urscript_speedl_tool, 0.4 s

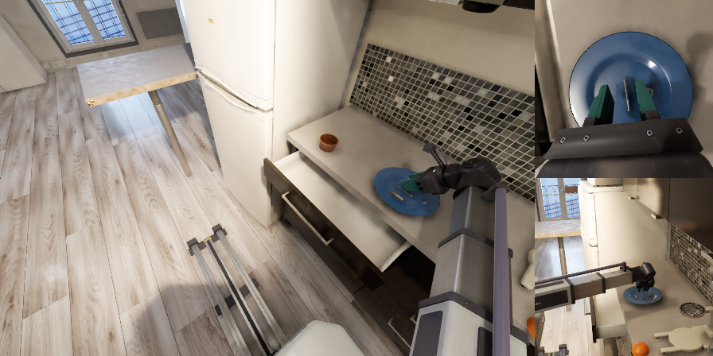R 501 554 453, -34 80 49, 82 0 58, 36. Base. Camera 1508, 0 76 65, 100 0 0

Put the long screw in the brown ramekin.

speedl(in_tool([-0.011, 0.000, 0.016, 0.00, 0.02, 0.00]), a=5)
rq_move(158)
set_base([0.000, 0.000, 0.000])
